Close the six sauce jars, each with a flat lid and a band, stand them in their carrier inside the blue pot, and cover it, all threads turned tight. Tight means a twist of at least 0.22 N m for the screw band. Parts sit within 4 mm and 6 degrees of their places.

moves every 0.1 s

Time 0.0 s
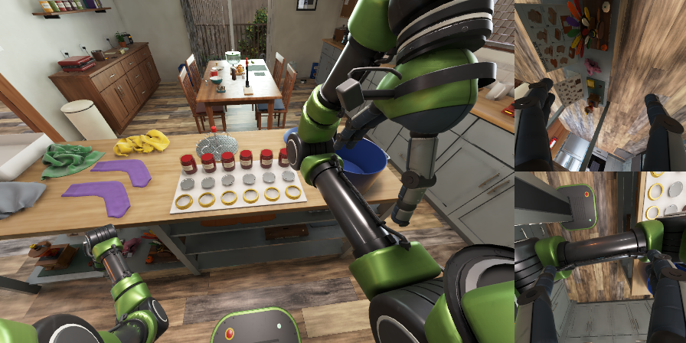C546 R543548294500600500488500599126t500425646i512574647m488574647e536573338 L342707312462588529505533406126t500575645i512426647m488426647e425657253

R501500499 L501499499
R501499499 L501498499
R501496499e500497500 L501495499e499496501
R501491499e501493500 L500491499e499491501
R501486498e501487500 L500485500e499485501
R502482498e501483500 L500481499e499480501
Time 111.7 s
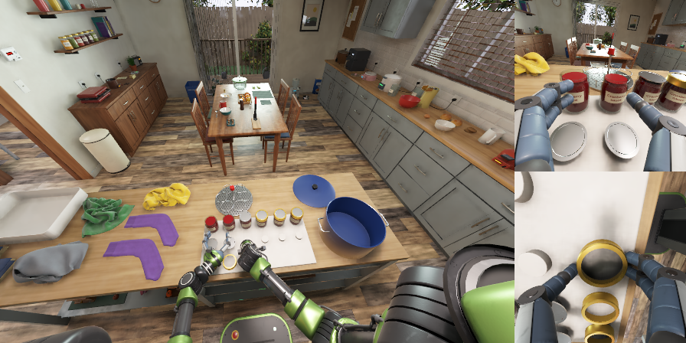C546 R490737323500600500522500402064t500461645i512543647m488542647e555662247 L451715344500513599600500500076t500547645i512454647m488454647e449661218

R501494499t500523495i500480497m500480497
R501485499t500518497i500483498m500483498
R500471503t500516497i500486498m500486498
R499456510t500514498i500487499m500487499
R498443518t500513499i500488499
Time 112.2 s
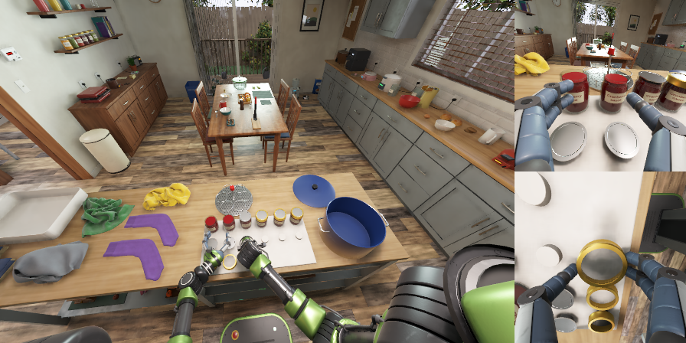C546 R490727325499600500522501402064t500461645i512543647m488542647e555662247 L451715344500513599600500500076t500547645i512454647m488454647e449661218

R498434526499501500500t500512499m500488499
R497437538i500489499m500489499
R495448553
R493465566t500513498
R492481575
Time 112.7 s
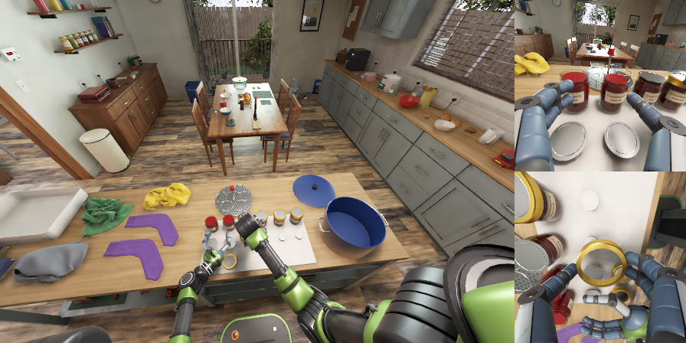C546 R488707341499600499521500402064t500460645i512543647m488541647e546661258 L451715344500513599600500500076t500547645i512454647m488454647e449661218

R493493576
R494499572
R497504560
R499509544
R500511526
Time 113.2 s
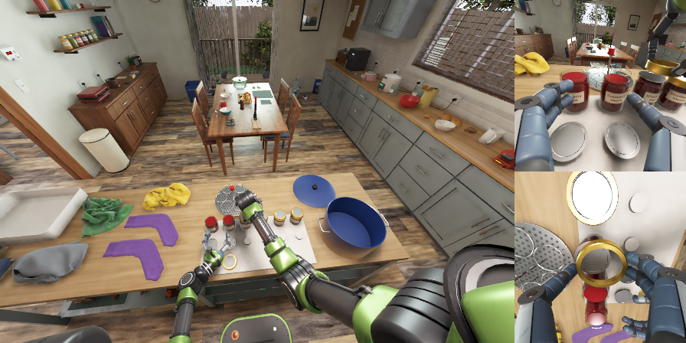C546 R486707368500600499521499402064t500460645i512543647m488541647e535654278 L451715343500513599600500500076t500547645i512454647m488454647e450660217

R500509512501500500500
R499506504
R498504500
hold
hold
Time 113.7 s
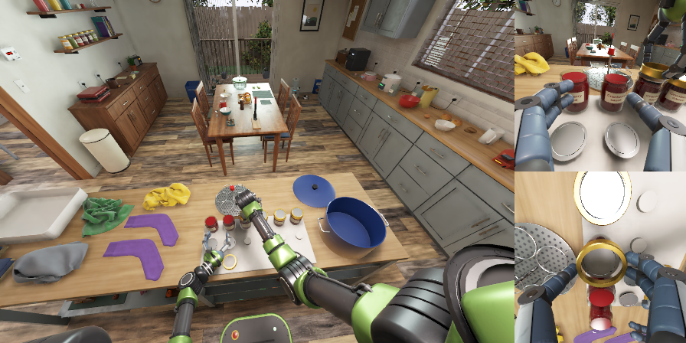C546 R485710372500600499521499402064t500460645i512543647m488541647e534653281 L451715343500513599600500500076t500547645i512454647m488454647e449660217

hold
hold
R499500499 L510502501500501500500
R498500500 L522506502500502500500
R498501500 L539513505500503500500
R499502500 L552517508500504500500
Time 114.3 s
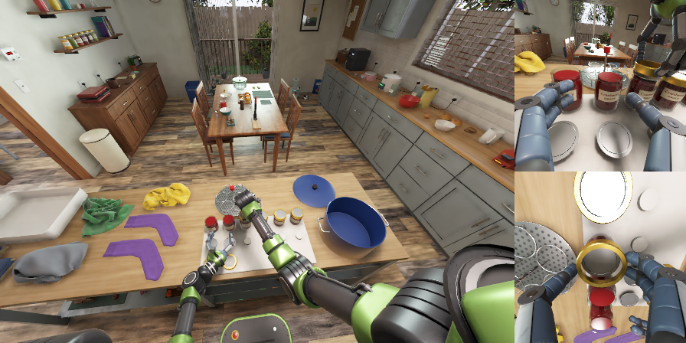C546 R484710372500600500521500402064t500460645i512543647m488541647e534652282 L456717344501513599600500499076t500547645i512454647m488454647e448661219

R500505500 L563522510500505500500
R500507499 L567523512500505500500
R500508499 L561524524500503500500
R501508499 L549522537500500500500
R501507499 L531517546499497500500
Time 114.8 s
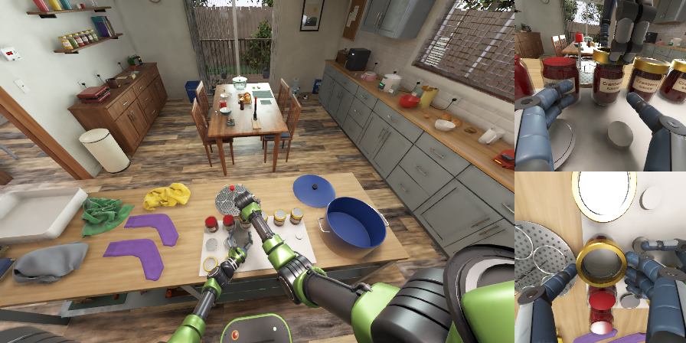C546 R484713372500600499521500402064t500460645i512543647m488541647e533652282 L481727353505512599600500495076t500547645i512454647m488454647e446662236

R501506500500501500500 L516511548499495500500
R501504499500506500500 L506506541499494500500
R500501499500513500500 L502503532
R501501498500522500500 L500501519
R501501498500531500500 L500500509
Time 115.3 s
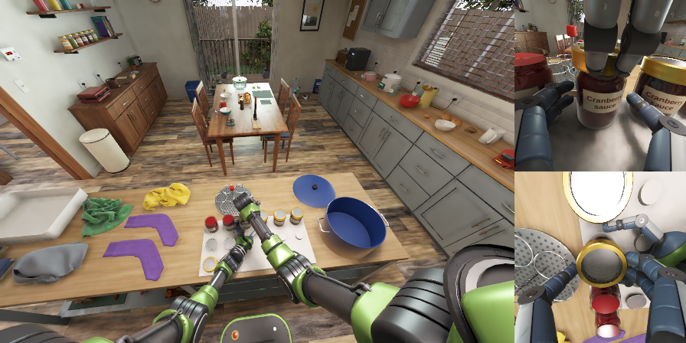C546 R484714372500600499510499401064t500460645i512543647m488542647e532652282 L484730368499513599600500501076t500547645i512455647m488454647e452659257

R501501499500540500500 L500499503500499500500i500499500
R501501499500545500500 L500499500
R501501499501544499500
R501501499501539499500
R501501499500529499500 Li500498499
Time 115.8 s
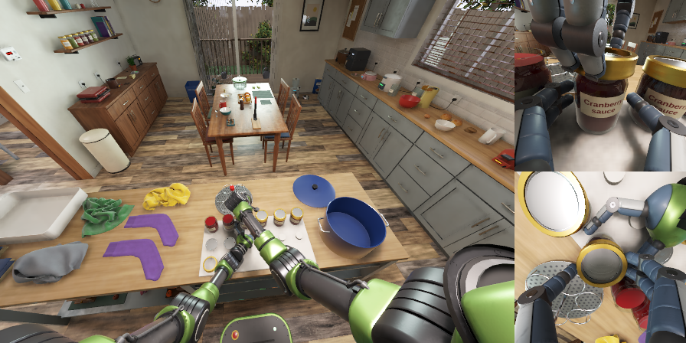C546 R484715372499600500460499408064t500460645i512543647m488542647e527648287 L484730369498513599600500502076t500547645i512455647m488454647e453658258

R501501499500521500500
R501501499500512500500t500512499
hold
Li500499500
hold
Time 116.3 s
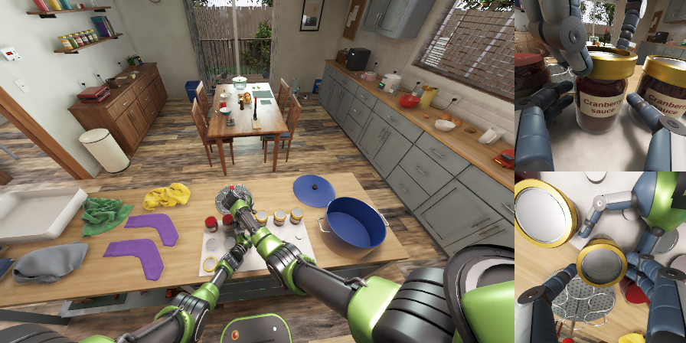C546 R484715372499600500439500420064t500460645i512543647m488541647e524646289 L484730369498513599600500502076t500547645i512454646m488454647e453658258

hold
R501501499500499500500t500506500i500494500m500494500 Lt500491501i500509501m500508500
R501501499500498500500t500501500i500500501m500500501 Lt500487501i500513501m500512500
R501501499500497500500t500499500i500502500m500502500 Lt500488500i500512500m500512500
R500501499500495500500t500497500i500503500m500503500 Lt500500499i500500499m500500499
R500500499499490500500t500496500i500504500m500504500 Lt500489498i500507499m500507499
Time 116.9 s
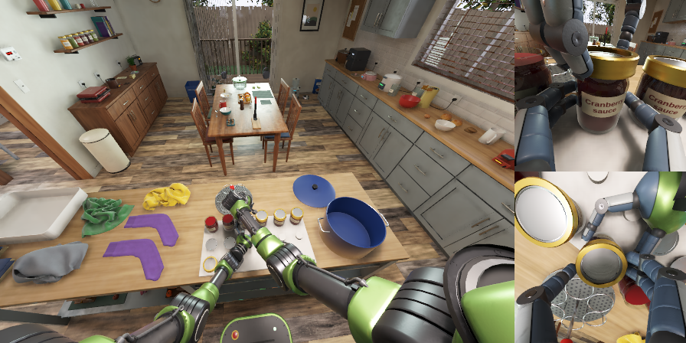C546 R484715372499600500441500419068t500458645i512544647m488543647e525646289 L484730369498513599600500502064t500541646i512460647m488460647e453658258

R500499499499484501500i500503500m500503500 Lt500477494i500516497m500516497
R500499499497475501500t500496500i500501500 L500499499t500469492i500523496m500523496
R501500498496467502500i500499500
R500500499495457501500 Lt500470492i500526495m500525495
R500499500495452501500
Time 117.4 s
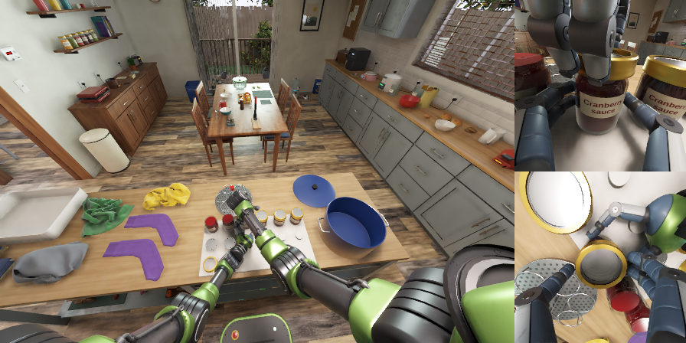C546 R484715372499600495475495403076t500453645i512546647m488546647e528649286 L484730369498513599600500502061t500538645i512460646m488460646e453658258

R500499500495453501500
R500499500496459501500
R500499500497469500500
R500499499498478500500
R500499499499487500500
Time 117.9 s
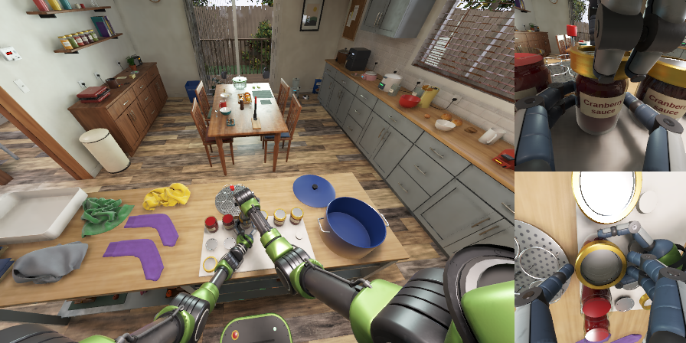C546 R484715372503599489528489405076t500453645i512546647m488546647e531649287 L484730369498513599600500502061t500538645i512460646m488460646e453658258

hold
hold
hold
hold
Rt500505500i500496499m500496499
hold
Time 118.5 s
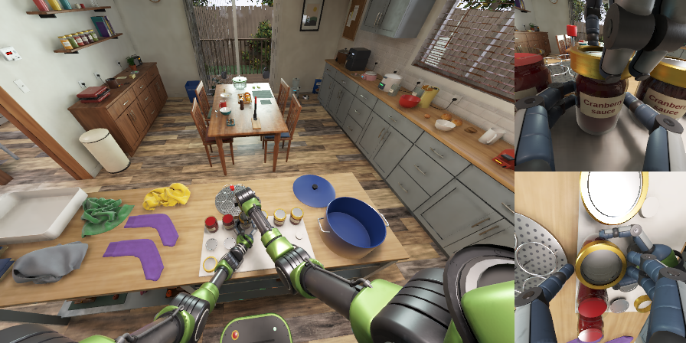C546 R484715372504599489533488406074t500454645i512545647m488545647e531649287 L484730369498513599600500502061t500538645i512460646m488460646e453658258

Rt500505500i500495500m500495500
Rt500501500i500499500m500499500
Rt500511499i500492500m500491500
Rt500523496i500483498m500482498
Rt500530492i500476496m500476496
Rt500527494i500479497m500478497
